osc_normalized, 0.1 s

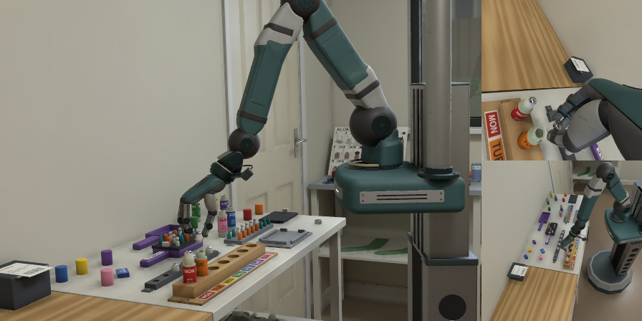R 483 127 136, 3 1 -100, 97 26 3, 12, tips 15 33 124, 21 60 126, 4 59 125. Base. Camera 245 1611 487, 9 -99 -12, -100 -8 -4

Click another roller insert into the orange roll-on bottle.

[-0.008, 0.005, -0.014, -0.001, -0.004, 0.008, 1.00, -0.003, -0.006, 0.004, 0.000, 0.000, 0.000, 0.000, 0.000, 0.000, 0.000, 0.000, 0.000]
